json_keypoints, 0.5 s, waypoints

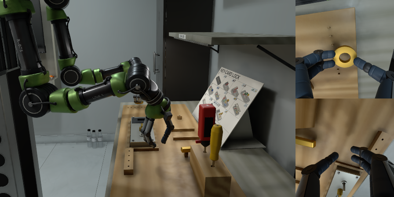R 516 -271 93, 0 0 -100, -91 -42 0, 28, tips 0 -23 145, 12 22 147, -12 22 146. L 465 375 44, 0 0 -100, 22 98 0, 37, tips 0 27 129, 12 -27 131, -12 -27 131. Base. Camera 439 -1056 465, 5 96 -27, 100 -5 0
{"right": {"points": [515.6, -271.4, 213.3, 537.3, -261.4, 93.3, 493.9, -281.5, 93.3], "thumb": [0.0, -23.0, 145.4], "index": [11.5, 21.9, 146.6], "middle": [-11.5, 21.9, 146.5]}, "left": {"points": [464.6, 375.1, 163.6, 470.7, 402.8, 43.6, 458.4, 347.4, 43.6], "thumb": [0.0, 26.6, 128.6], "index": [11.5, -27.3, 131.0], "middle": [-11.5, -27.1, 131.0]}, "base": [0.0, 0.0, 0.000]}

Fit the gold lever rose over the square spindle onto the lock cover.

{"right": {"points": [515.4, -271.7, 213.2, 537.4, -262.0, 93.2, 493.5, -282.0, 93.3], "thumb": [0.0, -22.9, 145.6], "index": [11.5, 22.7, 146.7], "middle": [-11.5, 22.3, 146.6]}, "left": {"points": [464.4, 272.9, 255.1, 474.6, 291.2, 135.1, 454.9, 254.4, 135.1], "thumb": [0.0, 14.9, 123.8], "index": [11.5, -18.1, 127.6], "middle": [-11.5, -17.9, 127.8]}, "base": [0.0, -0.1, 0.000]}
